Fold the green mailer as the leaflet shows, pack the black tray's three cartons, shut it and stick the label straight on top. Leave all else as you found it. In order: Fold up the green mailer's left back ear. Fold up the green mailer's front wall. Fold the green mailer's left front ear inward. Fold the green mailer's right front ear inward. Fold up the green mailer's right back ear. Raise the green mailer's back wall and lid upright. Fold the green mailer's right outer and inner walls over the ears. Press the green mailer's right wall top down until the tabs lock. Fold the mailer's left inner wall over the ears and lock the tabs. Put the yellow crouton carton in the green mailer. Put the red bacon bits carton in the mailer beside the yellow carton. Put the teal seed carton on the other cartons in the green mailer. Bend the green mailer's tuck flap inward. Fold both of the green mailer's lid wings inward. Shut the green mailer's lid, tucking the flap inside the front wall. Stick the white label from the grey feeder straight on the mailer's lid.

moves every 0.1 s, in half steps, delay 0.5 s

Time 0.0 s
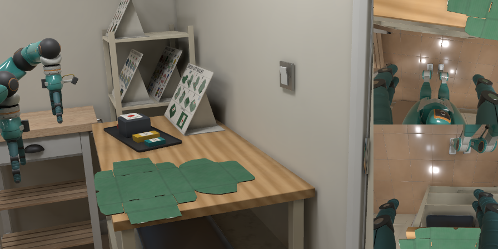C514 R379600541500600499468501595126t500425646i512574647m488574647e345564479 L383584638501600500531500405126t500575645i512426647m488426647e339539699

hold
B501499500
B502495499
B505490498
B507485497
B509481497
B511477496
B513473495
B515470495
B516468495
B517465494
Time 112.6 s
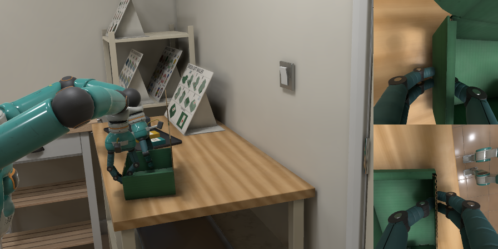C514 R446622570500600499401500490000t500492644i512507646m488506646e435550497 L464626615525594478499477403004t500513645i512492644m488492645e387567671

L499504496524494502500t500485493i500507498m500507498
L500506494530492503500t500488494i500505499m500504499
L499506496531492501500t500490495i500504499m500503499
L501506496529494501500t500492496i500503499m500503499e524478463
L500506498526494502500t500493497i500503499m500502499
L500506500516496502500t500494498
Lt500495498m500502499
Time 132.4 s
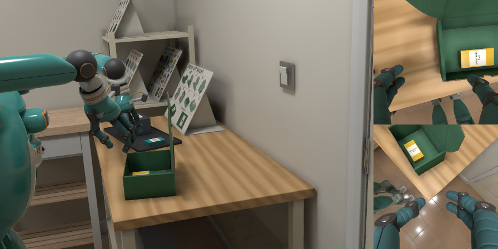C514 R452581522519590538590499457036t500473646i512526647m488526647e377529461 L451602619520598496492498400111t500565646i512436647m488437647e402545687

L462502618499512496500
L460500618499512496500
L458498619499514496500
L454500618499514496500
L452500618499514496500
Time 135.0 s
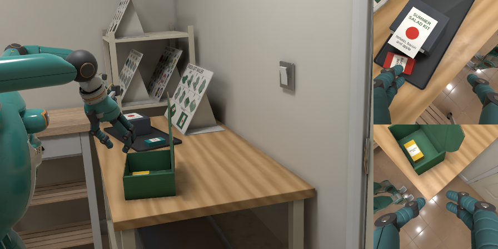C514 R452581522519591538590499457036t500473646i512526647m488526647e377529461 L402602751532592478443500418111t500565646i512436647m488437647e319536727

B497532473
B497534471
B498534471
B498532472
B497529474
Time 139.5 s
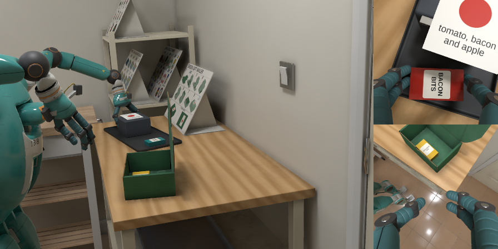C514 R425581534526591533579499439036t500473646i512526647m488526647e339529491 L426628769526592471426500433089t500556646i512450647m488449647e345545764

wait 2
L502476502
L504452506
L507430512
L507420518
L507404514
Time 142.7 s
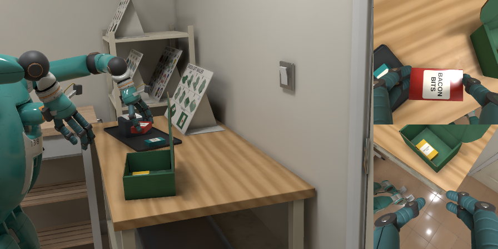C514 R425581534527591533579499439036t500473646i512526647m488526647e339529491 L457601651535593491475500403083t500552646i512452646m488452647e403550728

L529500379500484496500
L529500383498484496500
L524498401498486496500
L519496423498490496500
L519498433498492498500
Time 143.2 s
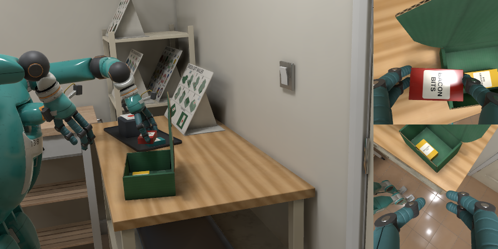C514 R425581534526591533579499439036t500473646i512526647m488526647e339529491 L465602618537593497491500400083t500552646i512452646m488452647e415551694

L516498447498492498500
L507498470
L504498492
hold
hold
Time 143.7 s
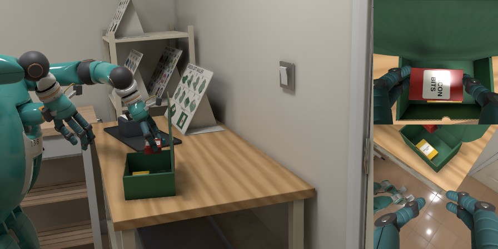C514 R425581534526591533579499439036t500473646i512526647m488526647e339529491 L471602592539592502504500400083t500552646i512452646m488452647e411551658

hold
L500528502500500494500
L502558504500498490500
L504580504500498492500
L502584502
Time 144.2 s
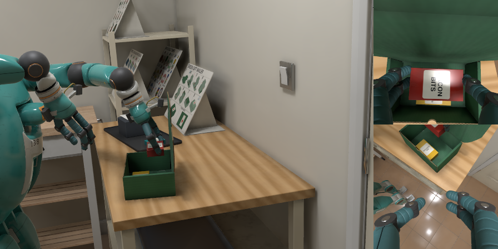C514 R425581534526591533579499439036t500473646i512526647m488526647e339529491 L472602586539592502507500400083t500552646i512452646m488452647e405551645

L500576500
L498560500
L500540500
L500526500t500485500i500511500m500512500
L500512500t500495500i500504500m500504500
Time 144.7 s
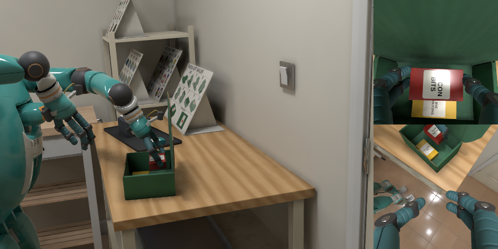C514 R425581534526591533579499439036t500473646i512526647m488526647e339529491 L473613587544590503507500400083t500552646i512452646m488452647e407557648

Lt500501500i500499500m500499500
L500500500t500502500i500498500m500498500
Lt500502500i500497500m500497500
Lt500503500i500496500m500496500
Lt500505500i500494500m500494500
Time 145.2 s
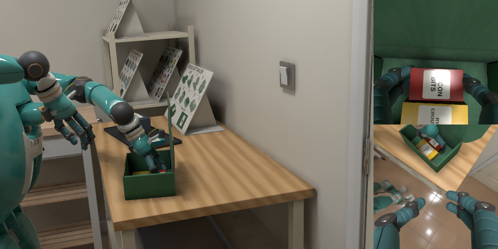C514 R425581534527591533579499439036t500473646i512526647m488526647e339529491 L473627587544590503507500400084t500553646i512452646m488452647e406565647

Lt500503500
Lt500501500
Lt500499500
hold
hold
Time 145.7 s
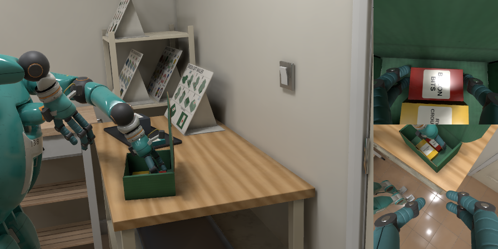C514 R425581534527591533579499439036t500473646i512526647m488526647e339529491 L473628587544590503507500400092t500557645i512447647m488447647e406565647

hold
L500474500
L500444500
L500410500
L498394504t500495500i500504500m500504500
L493410518500498502500t500487500i500512500m500512500
L488444538500496506500i500512500m500512500
L477474569498492508500t500492500i500511500m500511500
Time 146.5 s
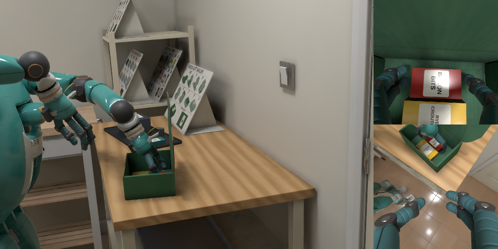C514 R425581534526591533579499439036t500473646i512526647m488526647e339529491 L473624587544590503507500400097t500558645i512443647m488444647e406564647

L466490597498490508500t500496500i500505500m500505500
L461496612498488510500t500496500i500504500m500504500e526500627
L461494612497486512500t500504500i500503500m500503500
L461494610497486512500t500503500i500501500m500501500
L463496610498488510500t500499500i500501500m500501500
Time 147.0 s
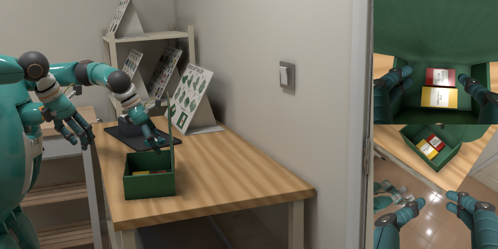C514 R425581534526591533579499439036t500473646i512526647m488526647e339529491 L471603592542591503509499400075t500547645i512454646m488454647e409551654

L469498615498488510500t500490500i500505500m500505500
L475498619497486512500t500496500i500501500m500500499
L483500617497486512500t500499500i500499500m500499500
L489500616497486512500
L497502616500486510500
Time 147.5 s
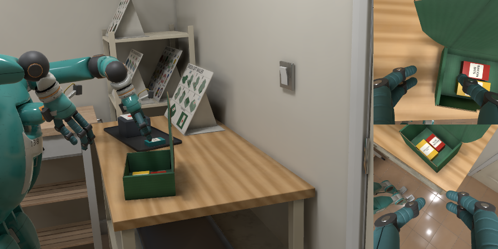C514 R425581534527590533579499439036t500473646i512526647m488526647e339529491 L460601622535594505521497402071t500547646i512459647m488459647e415549687

L505502618500486510500
L513506617500488510500
L519506615498488510500
L523506615498486510500
L523506615500486508500
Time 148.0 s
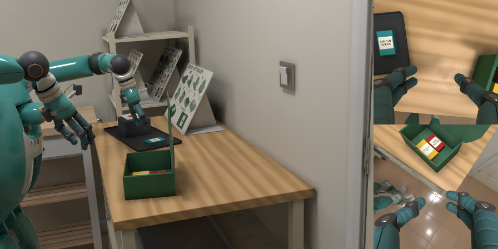C514 R425581534527590533579499439036t500473646i512526647m488526647e339529491 L455600654525597506533497406065t500542646i512460647m488460647e409550716

L514506581502490506500
L507502532
L502500504
hold
Lt500498500i500501500m500501500
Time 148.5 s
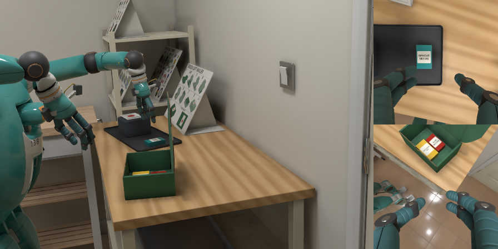C514 R425581534527590533579499439036t500473646i512526647m488526647e339529491 L460602686516599506544499410065t500542646i512459647m488459647e398550734

L502524500t500497500i500502500m500502500
L506556500t500499500i500501500m500501500
L506576500
L504580500
L500572500
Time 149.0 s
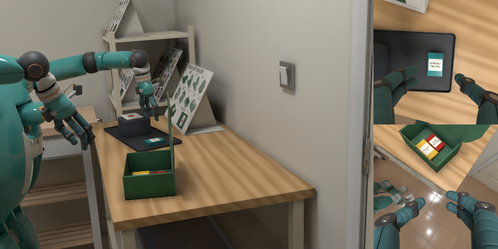C514 R425581534527591533579499439036t500473646i512526647m488526647e339529491 L461602693514599508547500412065t500542646i512459647m488459647e396550737

L498562500
L500546500
L500534500
L500520500
L500508500
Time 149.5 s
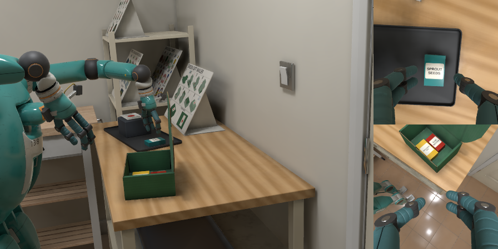C514 R425581534526591533579499439036t500473646i512526647m488526647e339529491 L462617693514599508547500412063t500540646i512460647m488460647e396557737

hold
Lt500498500i500502500m500502500
Lt500495500i500505500m500505500
hold
Lt500495500i500505500m500505500
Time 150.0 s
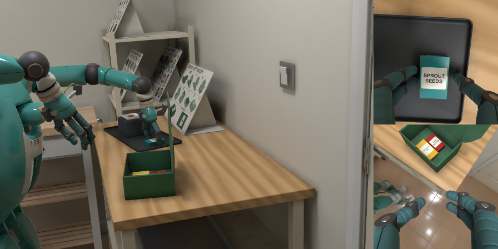C514 R425581534527591533579499439036t500473646i512526647m488526647e339529491 L462628693514599508547500412063t500540646i512460647m488460647e396563737

Lt500495500i500505500m500505500
Lt500495500i500505500m500505500
Lt500495500i500505500m500505500
Lt500495500i500505500m500505500
Lt500500499i500500499m500505500
Li500500499m500505500
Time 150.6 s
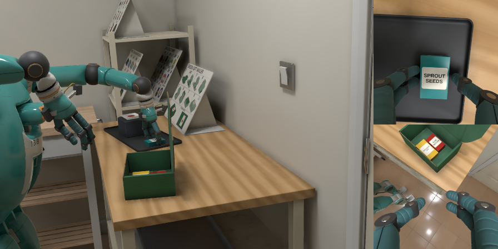C514 R425581534527591533579499439036t500473646i512526647m488526647e339529491 L462628693514599508547500412054t500536646i512465647m488463647e396563737

Lm500506500
hold
Lt500501501i500500501m500506500
hold
Lt500496500i500503500m500504499
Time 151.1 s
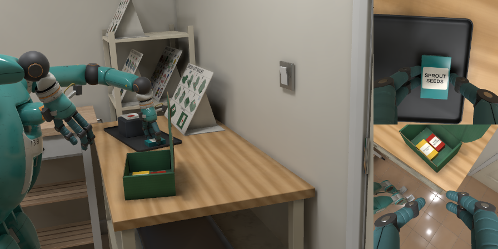C514 R425581534526591533579499439036t500473646i512526647m488526647e339529491 L462628693514599508547500412046t500531646i512468647m488467647e396563737

Lt500488497i500508498m500509497
Lt500483495i500513497m500514496
Lt500483495m500515496
Lt500483495i500513497m500516496
hold
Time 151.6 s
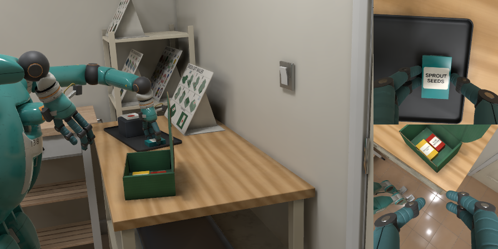C514 R425581534527591533579499439036t500473646i512526647m488526647e339529491 L462628693514599508547501412047t500533646i512468647m488469647e396563737

Li500513497
hold
L500484500
L500462500
L502436500
L500420500
L500406500
L500402498500502500500
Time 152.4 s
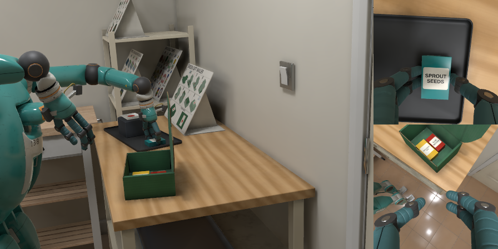C514 R425581534527591533579499439036t500473646i512526647m488526647e339529491 L462628693514599508547500412042t500530645i512470646m488471646e396563737

L492426460500506500500
L482466409500510502500
L477492381500512502500
L478496375500514500500e541494438
L477496379500514500500
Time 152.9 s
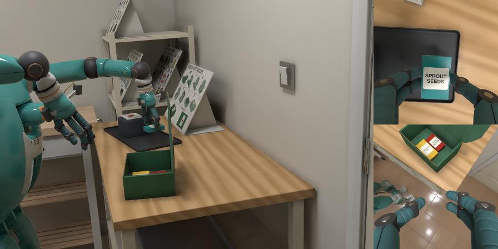C514 R425581534527591533579499439036t500473646i512526647m488526647e339529491 L462613693514599508547500412042t500530645i512470646m488471646e396555737

L481496381500514500500
L488498377500514502500
L496500378498512500500
L500502376498514500500
L503502378500514500500
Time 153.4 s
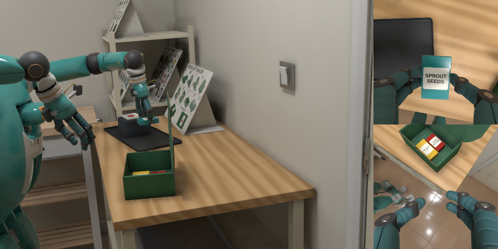C514 R425581534526591533579499439036t500473646i512526647m488526647e339529491 L458600670515599506539500408042t500530645i512470646m488471646e404550727

L507502378500514500500
L512502376498514498500
L516504377498514498500
L517504379498514498500
L515504395498512498500
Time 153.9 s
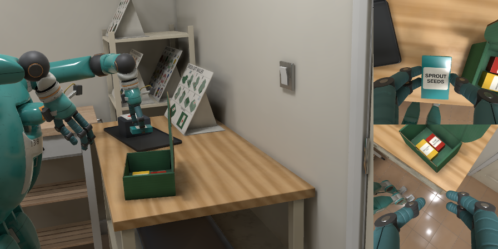C514 R425581534526591533579499439036t500473646i512526647m488526647e339529491 L455600637515599504527500404042t500530645i512470646m488471646e413550702

L512502414500510498500
L513500429500508498500
L511500438498506498500
L506500466
L502500490
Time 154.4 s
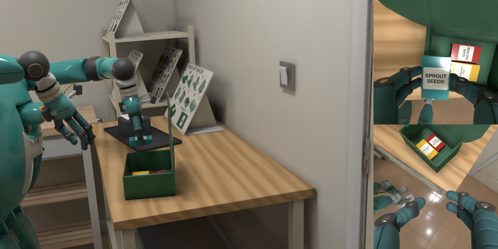C514 R425581534526591533579499439036t500473646i512526647m488526647e339529491 L457601604515599502514500401042t500530645i512470646m488471646e413549669

hold
hold
hold
L500522498
L500546500
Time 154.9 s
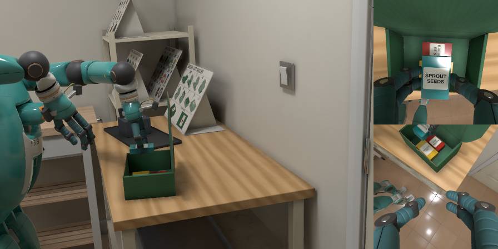C514 R425581534526591533579499439036t500473646i512526647m488526647e339529491 L459602586515599501507500400042t500530645i512470646m488471646e404549644

L500566500
L502570500
L500562500
L500546500
L500530500
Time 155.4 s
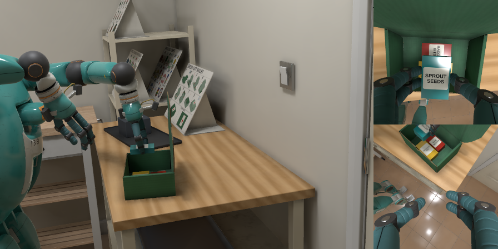C514 R425581534527591533579499439036t500473646i512526647m488526647e339529491 L460604586516599501508500400042t500530645i512470646m488471646e404550644

L500518500t500487497i500510498m500511498
L500508500t500496499i500503499m500504499
Lt500501500i500499500m500499500
L500500500t500502500i500498500m500498500
Lt500503500i500497500m500497500
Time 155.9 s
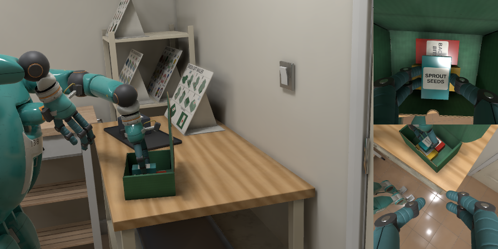C514 R425581534527591533579499439036t500473646i512526647m488526647e339529491 L460620586515599501508500400042t500530645i512470646m488471646e404559644

Lt500503500i500497500m500497500
hold
Li500498500m500498500
Lt500501500
hold
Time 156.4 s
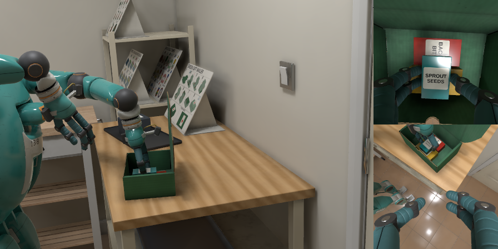C514 R425581534527591533579499439036t500473646i512526647m488526647e339529491 L460622586516599501508500400046t500532645i512469646m488469647e404560644

Lm500499500
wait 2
L500470500
L500438500t500496500i500504500m500504500
L500412502t500495500m500505500
L500408506500502498500i500505500m500505500
L499438526498502496500t500495500i500504500m500505500
L498480550496502496500t500496500i500504500m500505500
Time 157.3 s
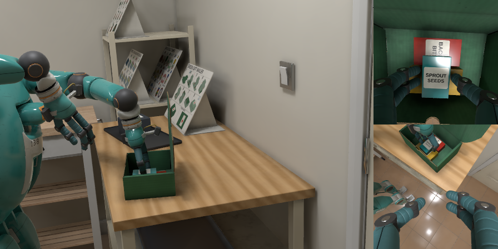C514 R425581534526591533579499439036t500473646i512526647m488526647e339529491 L460622586515599501508500400053t500536645i512466646m488465646e404560644

L497502562494502496500t500496500i500504500m500504500
L495500562494502496500i500502500m500502500
L495498570494504496500m500501500
L492498594492504492500t500497500i500502500m500503500e516512629
L493498618490504490500t500499500i500500501m500501500
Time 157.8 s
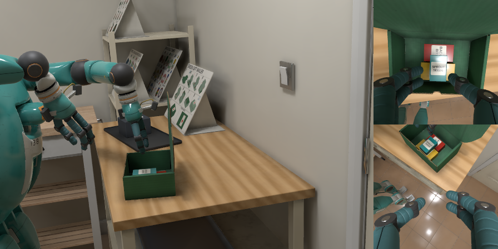C514 R425581534527590533579499439036t500473646i512526647m488526647e339529491 L460603589518598500506499400041t500530645i512471646m488471646e407549650

L492498630489506487500t500495499i500504499m500504499
L490498630489506487500t500501500i500501500m500499500
L490496626491506488500
L490496626491506488500
L492498628489506487500
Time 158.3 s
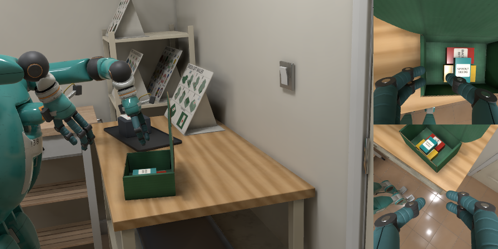C514 R425581534527590533579499439036t500473646i512526647m488526647e339529491 L459602611525596493503491400033t500525645i512474646m488475646e415551680

L493498614490504490500
L495498562496502494500
L499498518
hold
L502500498500500502500
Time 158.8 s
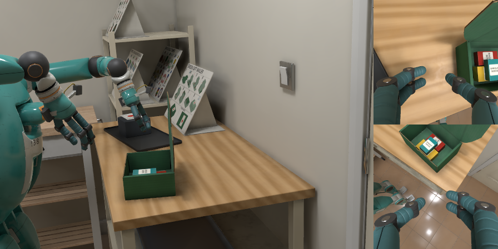C514 R425581534527590533579499439036t500473646i512526647m488526647e339529491 L458601642536592482497482402033t500526645i512475646m488475646e406553722

hold
hold
B500499500
B500496500
B499491501
